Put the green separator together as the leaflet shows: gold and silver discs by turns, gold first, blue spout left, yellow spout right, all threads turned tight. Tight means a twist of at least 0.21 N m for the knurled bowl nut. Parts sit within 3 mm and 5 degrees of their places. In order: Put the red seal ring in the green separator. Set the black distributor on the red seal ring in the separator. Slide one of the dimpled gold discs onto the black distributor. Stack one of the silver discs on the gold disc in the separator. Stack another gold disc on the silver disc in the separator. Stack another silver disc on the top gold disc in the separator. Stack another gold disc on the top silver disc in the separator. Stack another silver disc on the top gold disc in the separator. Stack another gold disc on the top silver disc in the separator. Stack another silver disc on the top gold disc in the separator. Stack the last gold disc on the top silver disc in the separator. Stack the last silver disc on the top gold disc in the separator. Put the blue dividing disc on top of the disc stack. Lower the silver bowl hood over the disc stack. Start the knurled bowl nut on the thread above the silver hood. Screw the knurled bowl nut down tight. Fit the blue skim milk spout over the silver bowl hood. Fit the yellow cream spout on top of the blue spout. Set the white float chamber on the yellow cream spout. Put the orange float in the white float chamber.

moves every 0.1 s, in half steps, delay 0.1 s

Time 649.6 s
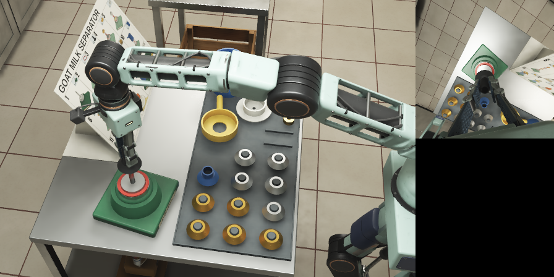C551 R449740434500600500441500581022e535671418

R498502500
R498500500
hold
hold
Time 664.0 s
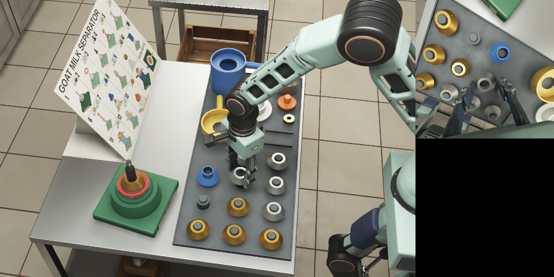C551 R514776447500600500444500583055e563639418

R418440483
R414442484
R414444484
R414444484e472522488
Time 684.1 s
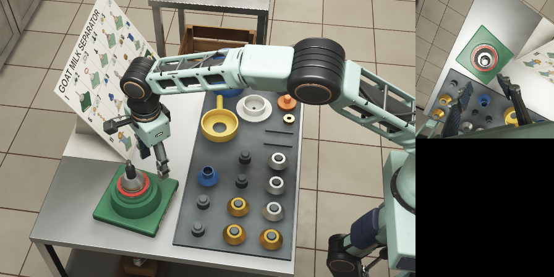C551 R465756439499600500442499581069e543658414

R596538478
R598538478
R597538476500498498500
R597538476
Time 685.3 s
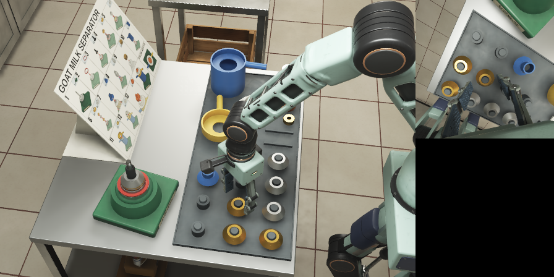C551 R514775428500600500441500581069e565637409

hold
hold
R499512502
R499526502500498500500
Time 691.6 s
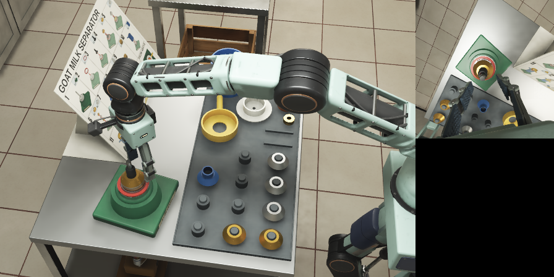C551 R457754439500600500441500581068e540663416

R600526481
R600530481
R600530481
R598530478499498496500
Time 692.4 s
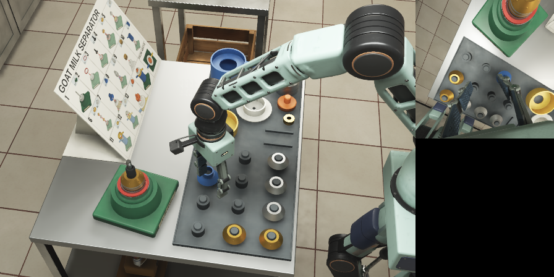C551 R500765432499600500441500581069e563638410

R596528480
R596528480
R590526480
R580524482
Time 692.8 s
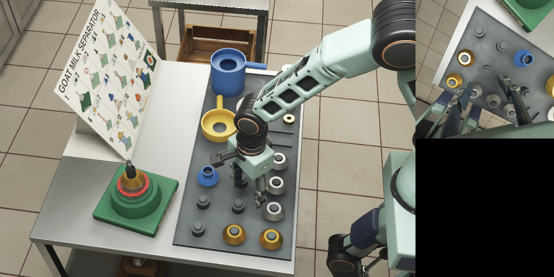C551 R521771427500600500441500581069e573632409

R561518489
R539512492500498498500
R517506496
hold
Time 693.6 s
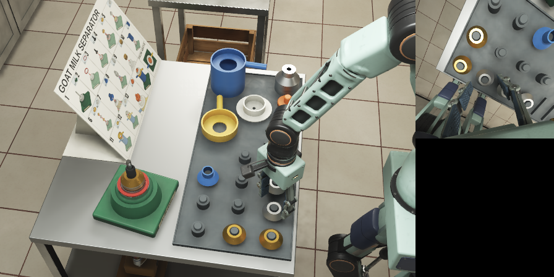C551 R536776424500600500440500580069e577630409

R500524500
R500532502
R500532502500502502500
R500526500
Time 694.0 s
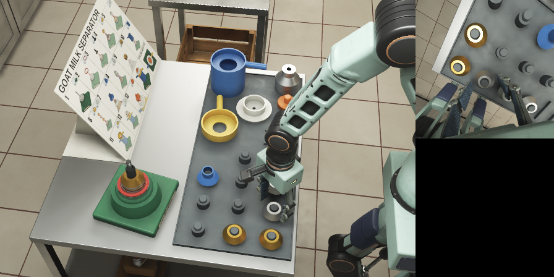C551 R536781425501600500440500580069e573632410

R500518500500500500500
R500508500
hold
hold
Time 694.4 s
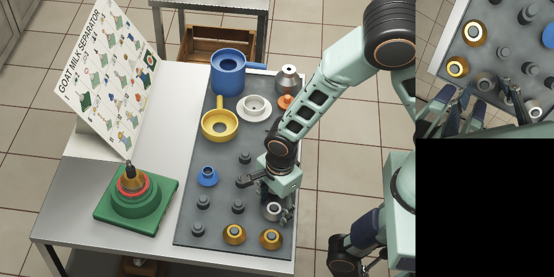C551 R535784425500600500441500580069e569634411

R500500500500500500483
hold
hold
hold
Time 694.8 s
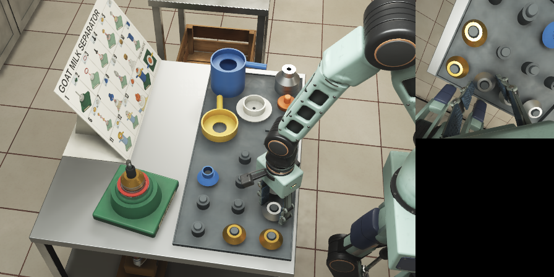C551 R536784425500600500441500580056e569634411

hold
hold
R500500500500500500495
hold
hold
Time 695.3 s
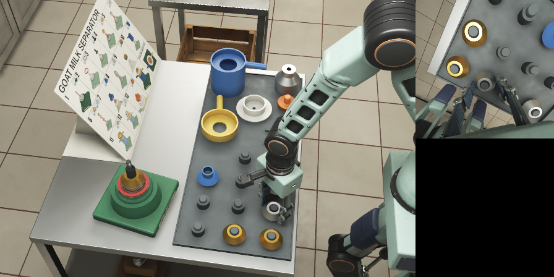C551 R536784425500600500441500580055e569634411

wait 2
R500478500
R492454500
R466438502
R436438508
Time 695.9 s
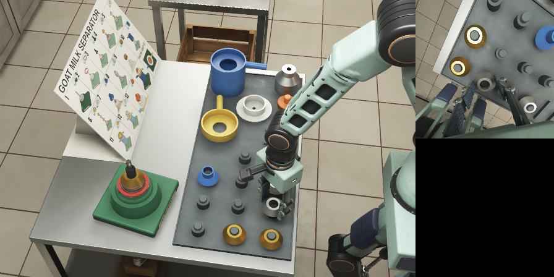C551 R534778425500600500441500581055e574632410

R414442511e495502487
R406450511
R402452510
R402454512
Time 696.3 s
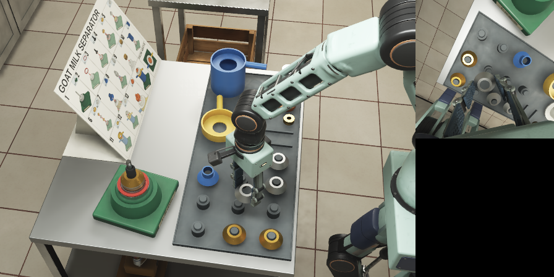C551 R515765427501600500441501580055e574632407

R404452512500502502500
R404452512
R402452512
R404454512
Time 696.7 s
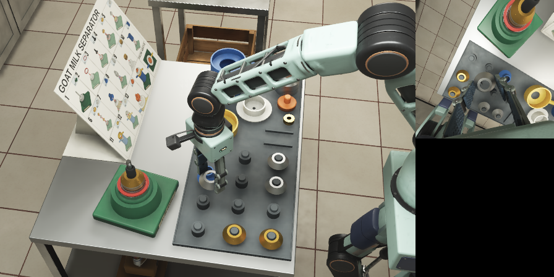C551 R494754429501600500441500581055e566636407

R403452510
R403452510
R404458512e442554506
R402464512
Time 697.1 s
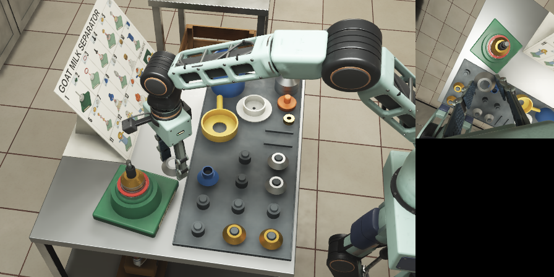C551 R473743431501600500441500581055e554645409

R402476510
R408490511500502502500
R432504509
R456506505
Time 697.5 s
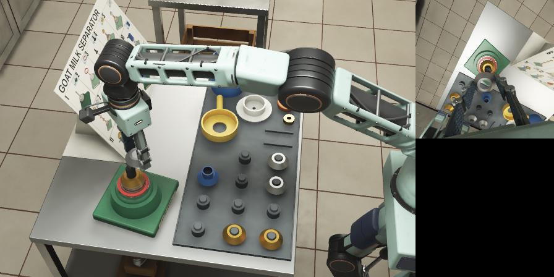C551 R453739434501600501442500581055e539663414

R478504503
hold
hold
hold
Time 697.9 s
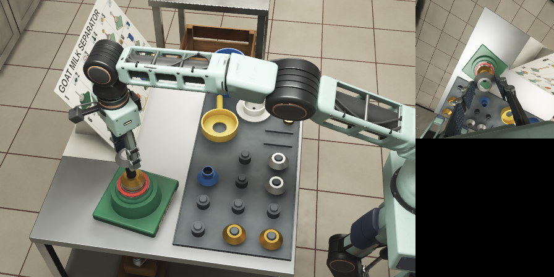C551 R449739434500600500442500581055e535672417

hold
R500522500
R498544500
R498558500
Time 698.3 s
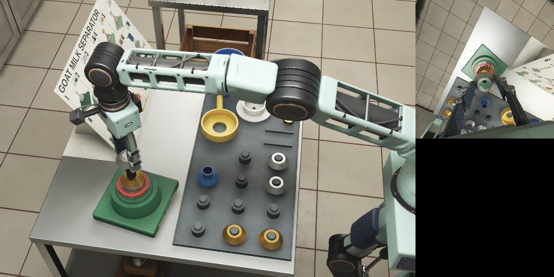C551 R449742434500600500442500581055e535672417

R498560500
R500556500
R500548498
R500536498
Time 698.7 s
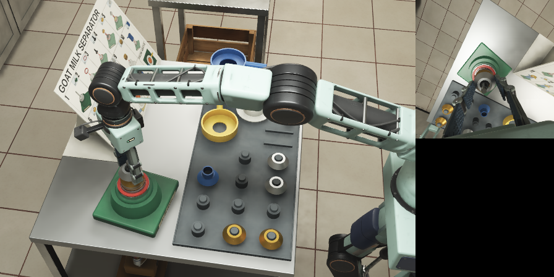C551 R448755434500600500442500581055e534674416

R500522500
R500510500
hold
hold
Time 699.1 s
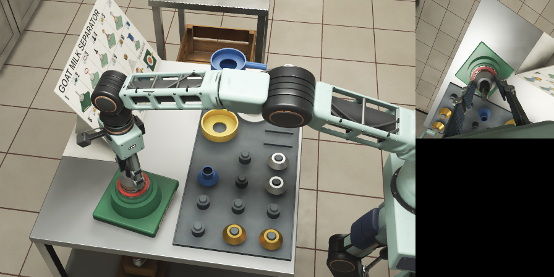C551 R448759434500600500442500581055e533675416

R500500500500500500511
hold
hold
hold
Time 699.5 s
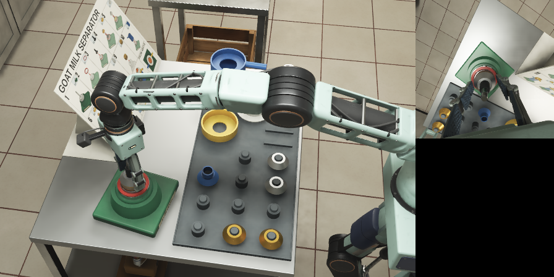C551 R448759434500600500442500581066e533675416

hold
hold
R505482503
R512466507
R534464520
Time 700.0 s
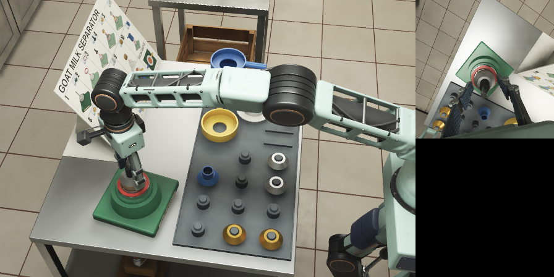C551 R449757435500600500442500581066e533674416

R556478527500498500503
R574496508
R578516481e548432468
R579528462
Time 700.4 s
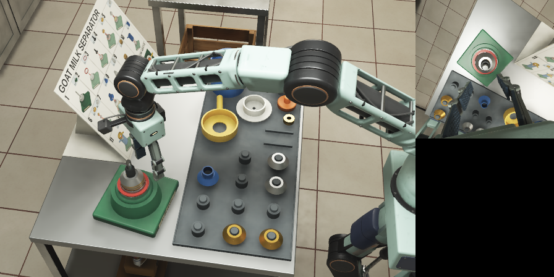C551 R462754437499600500441500581069e542660415

R581534453500502498500
R581534453
R579536452
R579536452
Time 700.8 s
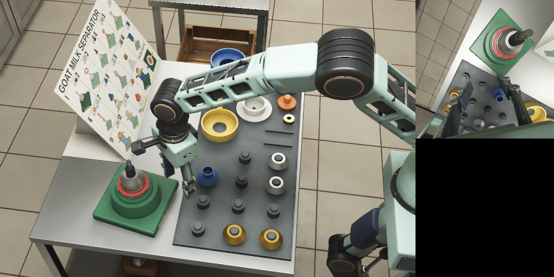C551 R479761428499600500442500581069e552648408

R581536451
R579534453
R577534454
R573532455500502498500e527484475
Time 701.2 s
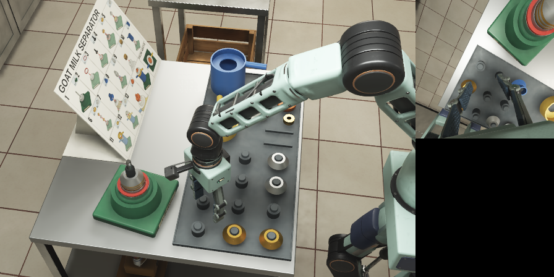C551 R497769417499600500442500581069e560641403

R565528461
R547520472
R529514483
R512506491
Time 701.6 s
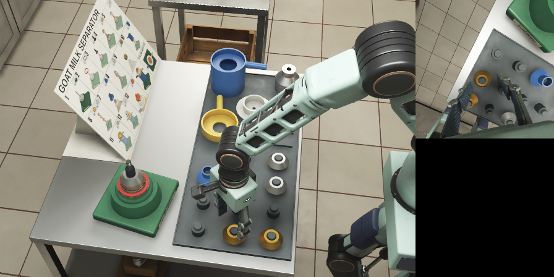C551 R509775409500600500443500582069e565638399

hold
hold
hold
hold
R500512500
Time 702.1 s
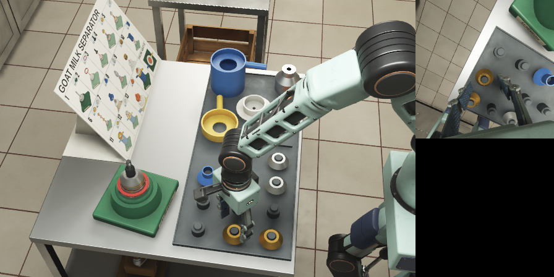C551 R510775409500600500443500582069e565638399

R500526498
R500534498
R500534498
R500526500
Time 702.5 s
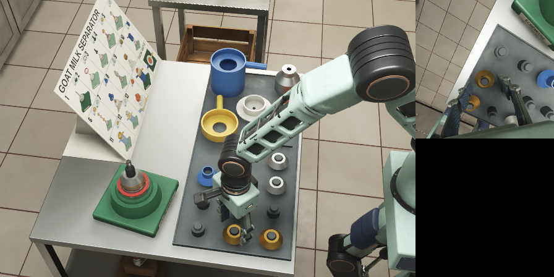C551 R510780408500600500443500582069e562640398

R500516500
R502508500
hold
R500500500
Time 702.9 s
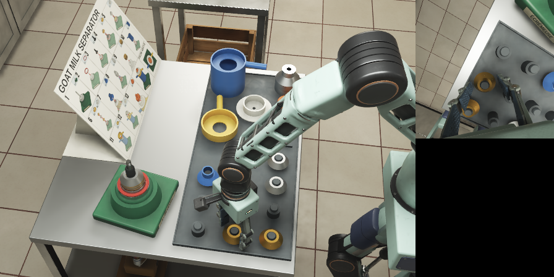C551 R510784408500600500443500582069e560642398

R500500500500500500483
hold
R500500500
hold
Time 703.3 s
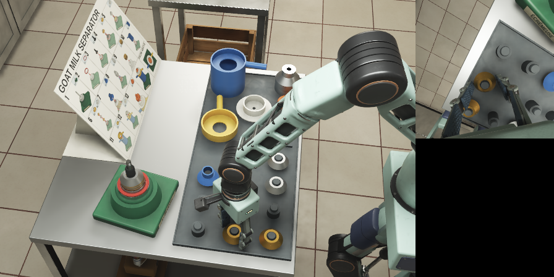C551 R510784408500600500443500582058e560642398

hold
hold
R498478500500500500495
R495456503
R476438510
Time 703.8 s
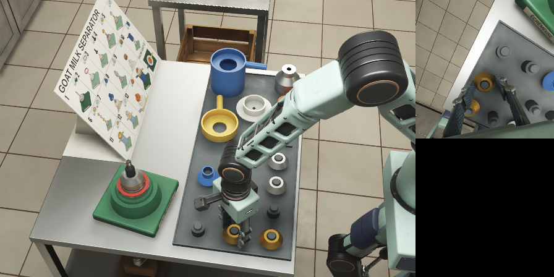C551 R510783408500600500443500582055e561641398

R451430520
R435434529
R425440531
R422444534
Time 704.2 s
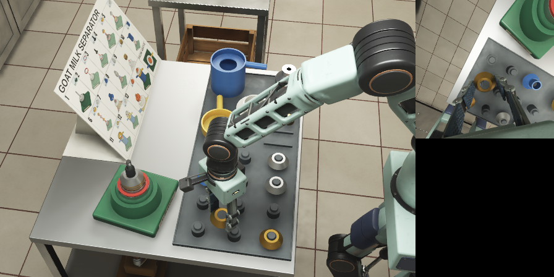C551 R501768412500600500443500582055e564638400

R422444534
R422442534500498502500e471522507
R424442533
R423442530
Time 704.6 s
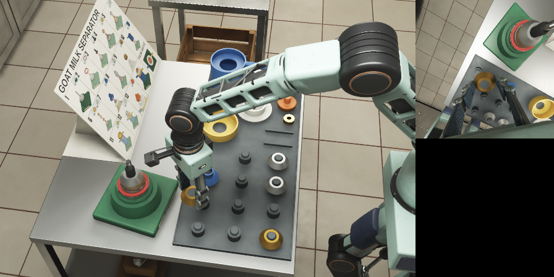C551 R484755420501600500442500582055e558642403

R422444534
R418448535
R416458535
R418474535
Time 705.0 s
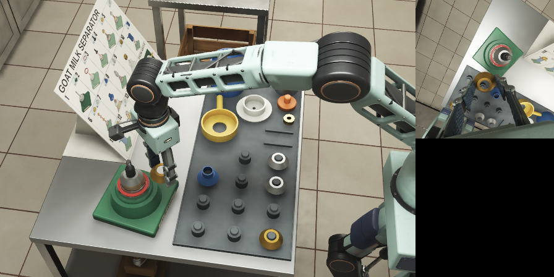C551 R467742427500600500442500581055e549651408

R423492531
R442502523
R463506515
R483504506
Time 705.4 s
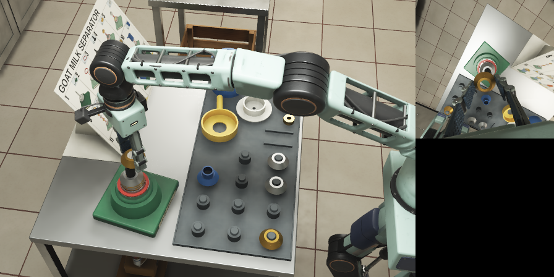C551 R451739433501600500442500581055e537668415

R494502501
hold
hold
hold
R500520500
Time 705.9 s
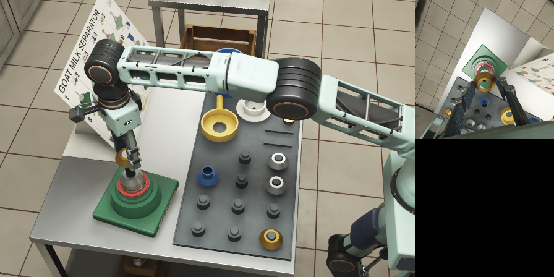C551 R449739434500600500442500581055e535671417

R500542500
R498556500
R498558499
R500554498
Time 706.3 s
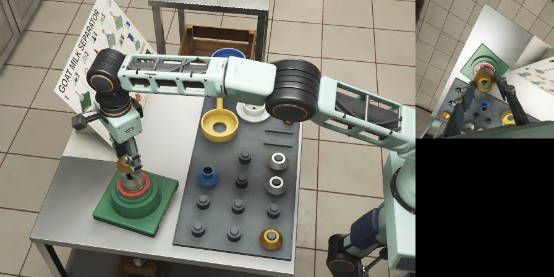C551 R449747434500600500442500581055e534673417

R500544500
R500532500
R500522500
R500510500
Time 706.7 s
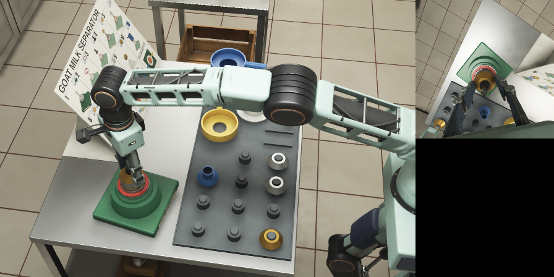C551 R449757434500600500442500581055e534675416

hold
hold
R500500500500498500511
hold
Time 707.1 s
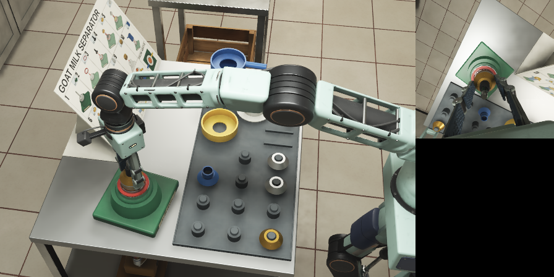C551 R449758434500600500442500581055e533675416

R500500500
hold
hold
hold
R506484500
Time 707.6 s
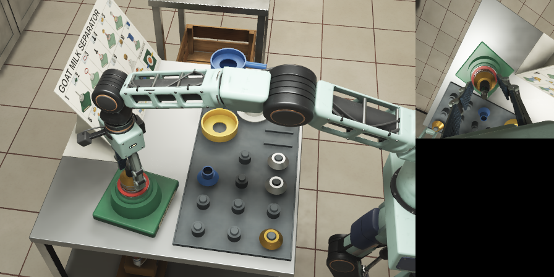C551 R449758434500600500441500581066e533675416

R519468501500502500503
R550474504e534434479
R582492508
R602502512
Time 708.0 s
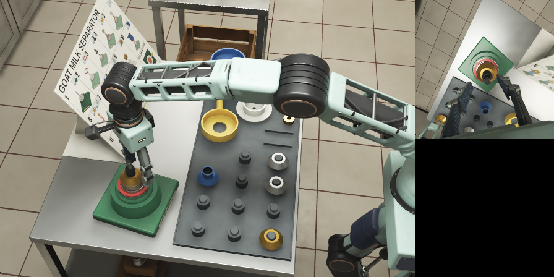C551 R456754435500600500442500581069e538667414

R608502512
R608504510
R610506510
R610506512
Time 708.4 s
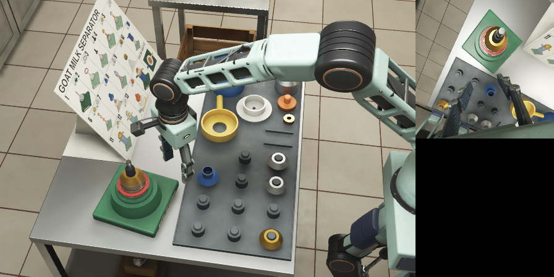C551 R480755438498600500442499581069e553647411

R610506512
R610506512
R608506510e560460500
R608508512501502496500
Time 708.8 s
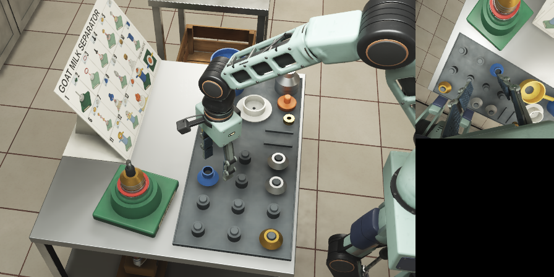C551 R504756440499600500442499581069e568635412

R608512510
R601526510
R595544509
R576560508500500498500
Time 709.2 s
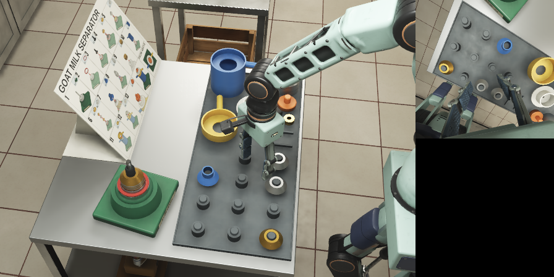C551 R527761443499600500443499582069e580628413

R562568507
R538556505
R521538501
R506518500
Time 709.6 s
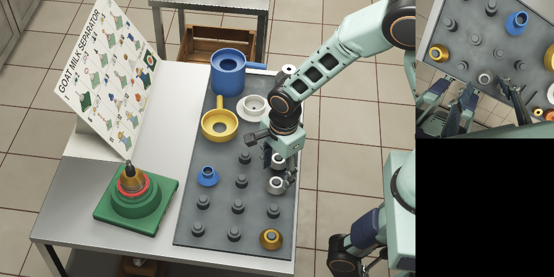C551 R538774444500600500442500582069e578630417

hold
hold
hold
hold
R500512500
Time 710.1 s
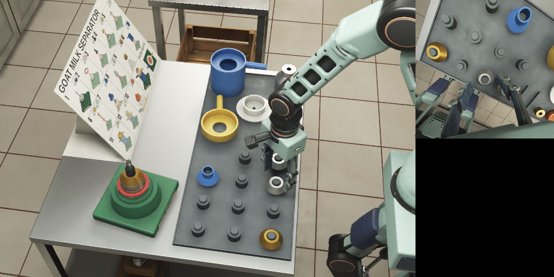C551 R539775444500600500443500582069e576630417

R498526500500502500500
R498534500
R500532502
R502526500
